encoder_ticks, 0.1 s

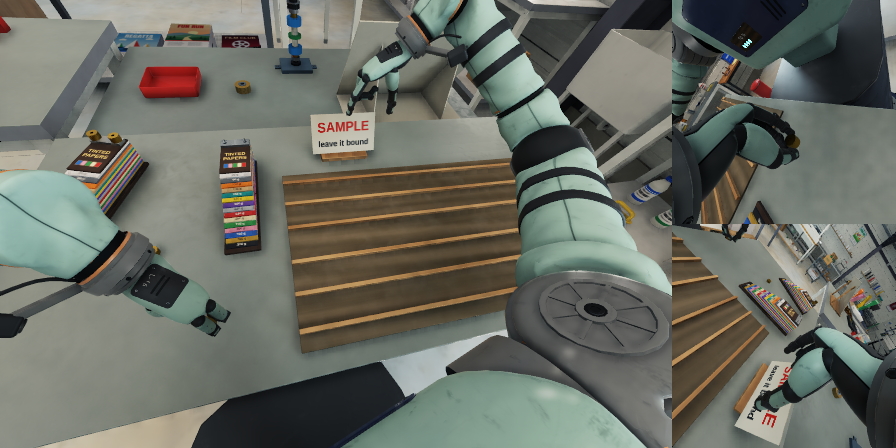R joints 65 68 -20 81 -113 115 93, 548 -317 152, 0 0 -100, 23 97 0, 50, tips 13 -3 104, 12 82 105, 5 36 62. L joints 140 55 -129 131 -24 38 74, 301 67 68, 1 0 -100, 66 75 0, 10, tips 12 -29 104, 22 -58 107, 5 -45 103. Torso joints 176. Base. Head -26 46. Camera 174 -36 428, 46 -30 -84, -42 -90 9
2782,2820,1819,2973,765,3362,3106,50,13,-3,104,12,82,105,5,36,62,3640,2670,582,3544,1771,2479,2889,10,12,-29,104,22,-58,107,5,-45,103,176,0,0,2048,1755,2570

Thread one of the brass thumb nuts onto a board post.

2782,2820,1819,2972,764,3362,3106,50,12,-3,104,12,81,105,5,37,62,3696,2704,597,3538,1774,2557,2891,10,13,-28,105,19,-45,104,7,-55,107,176,0,0,2048,1755,2570
